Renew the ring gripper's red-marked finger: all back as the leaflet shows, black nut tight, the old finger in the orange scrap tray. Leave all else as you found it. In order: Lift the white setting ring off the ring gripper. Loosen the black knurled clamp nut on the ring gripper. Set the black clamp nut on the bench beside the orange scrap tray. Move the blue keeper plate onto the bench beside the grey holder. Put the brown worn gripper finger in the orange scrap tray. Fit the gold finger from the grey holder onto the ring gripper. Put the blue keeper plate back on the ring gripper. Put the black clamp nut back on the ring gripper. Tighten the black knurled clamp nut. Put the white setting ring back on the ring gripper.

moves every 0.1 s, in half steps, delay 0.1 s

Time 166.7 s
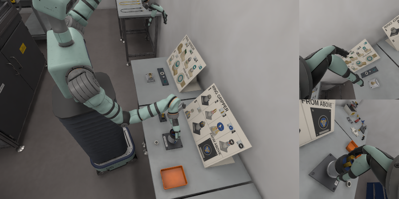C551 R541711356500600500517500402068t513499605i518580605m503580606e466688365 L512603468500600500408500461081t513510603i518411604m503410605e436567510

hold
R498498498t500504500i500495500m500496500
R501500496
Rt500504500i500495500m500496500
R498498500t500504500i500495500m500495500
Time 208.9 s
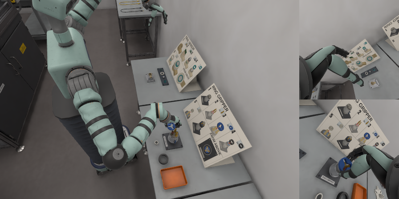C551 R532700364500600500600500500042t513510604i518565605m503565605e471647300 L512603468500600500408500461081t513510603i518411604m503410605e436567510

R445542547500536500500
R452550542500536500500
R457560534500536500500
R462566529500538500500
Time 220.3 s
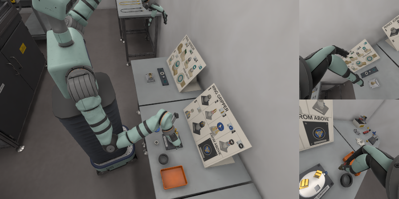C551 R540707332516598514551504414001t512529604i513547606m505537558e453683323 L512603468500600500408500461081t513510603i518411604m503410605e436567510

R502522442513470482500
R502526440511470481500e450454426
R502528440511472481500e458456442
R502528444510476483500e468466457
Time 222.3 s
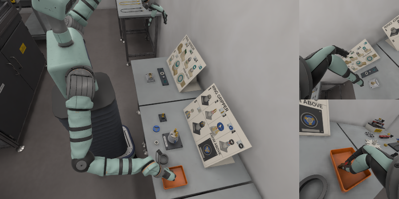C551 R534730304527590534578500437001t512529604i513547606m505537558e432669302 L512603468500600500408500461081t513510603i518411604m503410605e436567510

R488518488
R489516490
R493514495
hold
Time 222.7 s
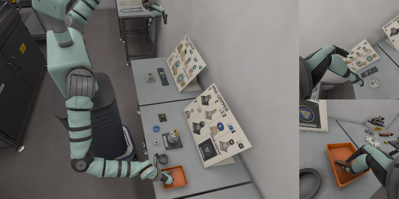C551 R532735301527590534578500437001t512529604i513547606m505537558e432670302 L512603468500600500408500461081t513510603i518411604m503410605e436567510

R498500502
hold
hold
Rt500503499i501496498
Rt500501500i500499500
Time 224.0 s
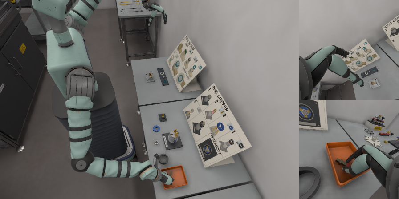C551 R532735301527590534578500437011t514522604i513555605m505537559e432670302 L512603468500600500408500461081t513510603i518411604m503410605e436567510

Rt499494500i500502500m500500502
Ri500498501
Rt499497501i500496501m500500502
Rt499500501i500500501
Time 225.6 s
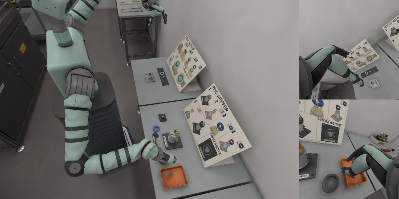C551 R531707324519594528589496455013t513521605i513558605m505537563e432661296 L512603468500600500408500461081t513510603i518411604m503410605e436567510

R494466600489476505500
R494468600489476505500
R494472602489476505500
R494478604488474502500
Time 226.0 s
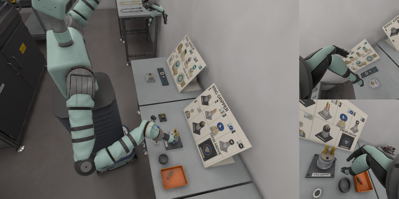C551 R530701346511597521596495472013t513521605i513558605m505537563e443663298 L512603468500600500408500461081t513510603i518411604m503410605e436567510

R494484604488474502500
R494488604489476505500
R494494602489476505500
R496500602490476503500
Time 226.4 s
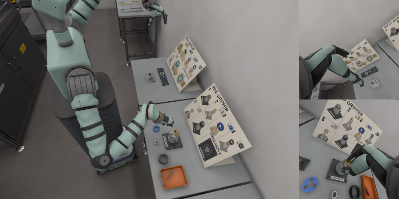C551 R529699369505599513600496491013t513521605i513558605m505537563e457669307 L512603468500600500408500461081t513510603i518411604m503410605e436567510

R494508602490478503500
R492518600490478503500
R493534594490480503500
R494548584492482503500
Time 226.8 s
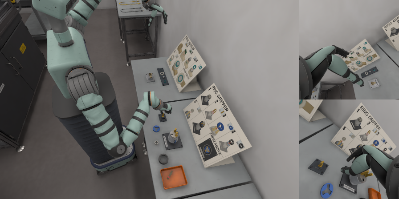C551 R528705391502600505600498508013t513521605i513558605m505537563e467676323 L512603468500600500408500461081t513510603i518411604m503410605e436567510

R496554560494484503500e521512539
R495554534496486501500e511504520
R496542514498492500500e503502508
R495526503498496500500
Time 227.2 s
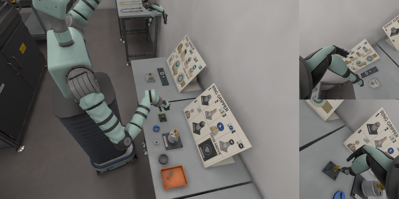C551 R528716400500600500598500518013t513521605i513558605m505537563e470678329 L512603468500600500408500461081t513510603i518411604m503410605e436567510

R498512500
R498506500
hold
R498500502
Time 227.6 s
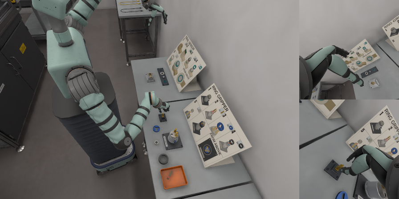C551 R528719400500600500598500518013t513521605i513558605m505537563e470678329 L512603468500600500408500461081t513510603i518411604m503410605e436567510

hold
hold
hold
R498516498
R498534498
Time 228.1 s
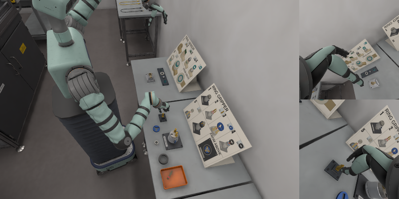C551 R528720400500600500598500518013t513521605i513558605m505537563e470679329 L512603468500600500408500461081t513510603i518411604m503410605e436567510

R498532500
R498522500
R498510500
R498500502502500500500
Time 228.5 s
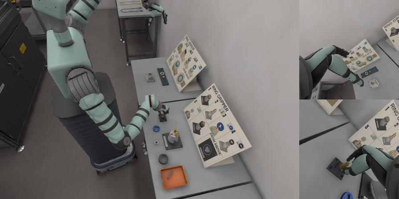C551 R528727400500600500598500518013t513521605i513558605m505537563e468679330 L512603468500600500408500461081t513510603i518411604m503410605e436567510

hold
hold
Rt500505500i500499501
Rt500507500i500497501
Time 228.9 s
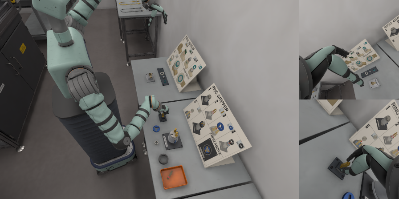C551 R528727400500600501598500518011t513523605i513558605m505537563e468679330 L512603468500600500408500461081t513510603i518411604m503410605e436567510

Ri500496500
Rt500506500i500494500
Rt500506500i500494500
Rt500506500i500495500
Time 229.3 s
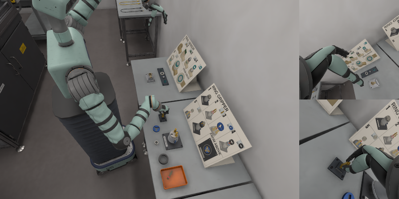C551 R528727400500600501598500518003t513529605i513553606m505537563e468679330 L512603468500600500408500461081t513510603i518411604m503410605e436567510

R498498500t500506500i501494500
Rt500503499i501497499
Rt500505498i501494498m500500498
Rm500500497
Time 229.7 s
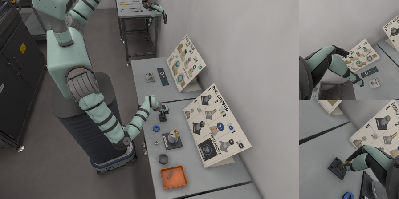C551 R528727400500600501598500518000t513531605i514550606m505537563e468679330 L512603468500600500408500461081t513510603i518411604m503410605e436567510

hold
Ri500496499m500500497
hold
hold
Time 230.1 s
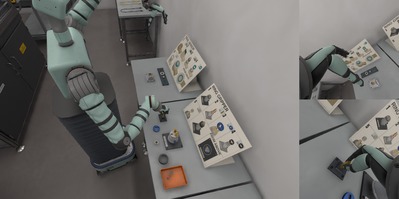C551 R528727400500600501598500518000t513531605i513550606m505537559e468679330 L512603468500600500408500461081t513510603i518411604m503410605e436567510

R498482500
R498468500500502500500
R499464496500508500500
R501464490500516500500
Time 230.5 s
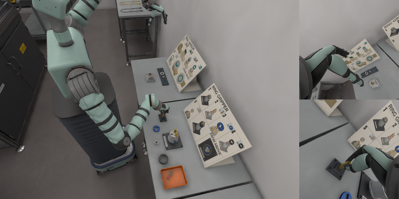C551 R528722399500600501599500515000t513531605i513550606m505537559e468679330 L512603468500600500408500461081t513510603i518411604m503410605e436567510

R503462480500526500500
R504462470498532500500e492510511
R505468466498534500500e492512513
R505470466500536500500e489516519
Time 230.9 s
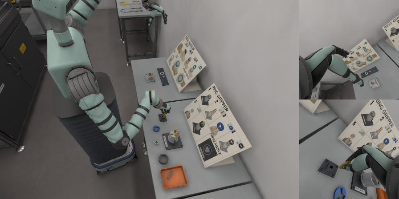C551 R529714393500600501600500493000t513531605i513550606m505537559e466682332 L512603468500600500408500461081t513510603i518411604m503410605e436567510

R505472466500536500500e487516524
R506474469498536500500e488516531
R506476469498536500500e489516533
R504478468498536500500e489516535
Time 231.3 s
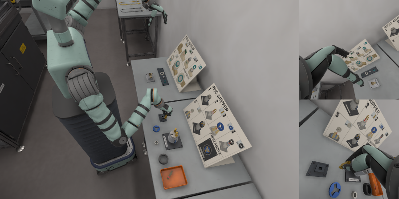C551 R531709386500600501594501466000t513531605i513550606m505537559e463685337 L512603468500600500408500461081t513510603i518411604m503410605e436567510

R504480468498536500500e491516537
R504480468498536500500e493514539
R505480466498536500500
R507480467498536500500
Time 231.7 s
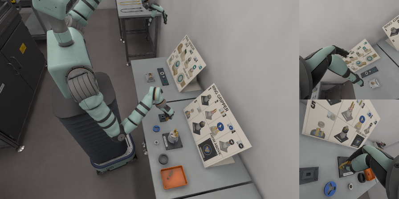C551 R533705378500600501581501442000t513531605i513550606m505537559e461688345 L512603468500600500408500461081t513510603i518411604m503410605e436567510

R507482467498536500500
R504482468500536500500
R505482466498536500500
R507482465498536500500
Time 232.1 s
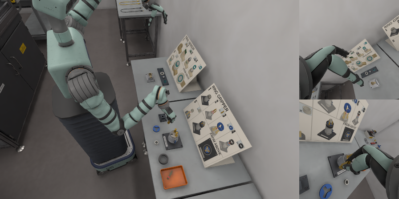C551 R534702371500600501563501422000t513531605i513550606m505537559e461690355 L512603468500600500408500461081t513510603i518411604m503410605e436567510

R507484463498536500500
R507484461498536500500e516494529
R506486458498536500500
R506490458498534498500
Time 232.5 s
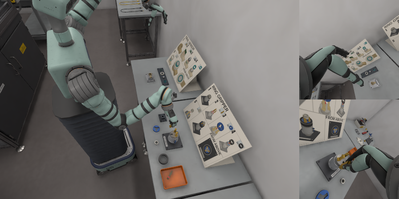C551 R536699362500600501539501408000t513531605i513550606m505537559e464689363 L512603468500600500408500461081t513510603i518411604m503410605e436567510

R505498462498530500500
R504506468498526500500
R502510482500516500500
R499512492500508500500
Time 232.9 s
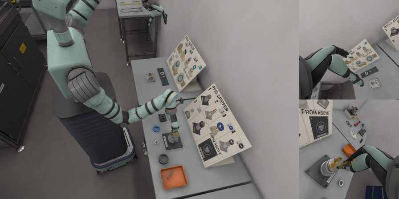C551 R538700355500600501521501402000t513531605i513550606m505537559e466688365 L512603468500600500408500461081t513510603i518411604m503410605e436567510

R498508498
R498504500
R498500502
R498500502
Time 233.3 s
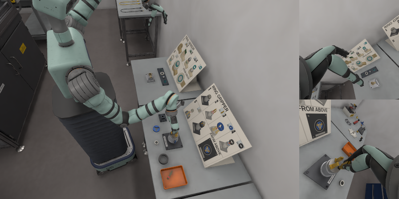C551 R538702355500600501519501402000t513531605i513550606m505537559e466688364 L512603468500600500408500461081t513510603i518411604m503410605e436567510

hold
hold
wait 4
R498498502496502497500
R498500502492504497500
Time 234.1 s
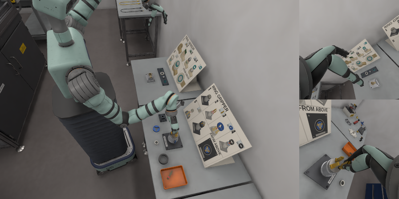C551 R538703355500600500519500402000t513531605i513550606m505537559e466688364 L512603468500600500408500461081t513510603i518411604m503410605e436567510

R495500503490504499500
R495500503490504499500
R497500504
R498500500
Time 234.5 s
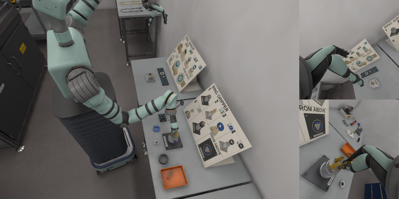C551 R538704355501600493516493402000t513531605i513550606m505537559e465688365 L512603468500600500408500461081t513510603i518411604m503410605e436567510

R498500500
R498502500
R498502500
R498502500
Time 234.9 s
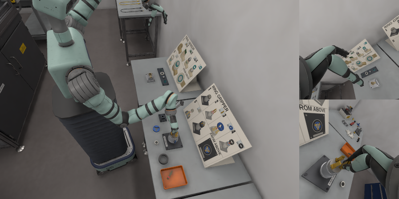C551 R538705355501600493516493402000t513531605i513550606m505537559e465688364 L512603468500600500408500461081t513510603i518411604m503410605e436567510

Rt502505498m500500498
R496500499
hold
hold
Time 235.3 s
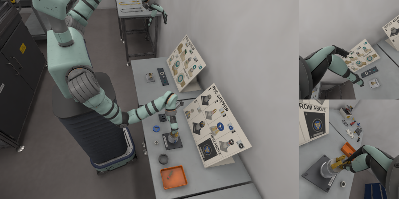C551 R538705355501600493516493402000t514531604i513550606m505537557e465688364 L512603468500600500408500461081t513510603i518411604m503410605e436567510

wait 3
Rt500504499i501495498
hold
hold
R498500502e503498490
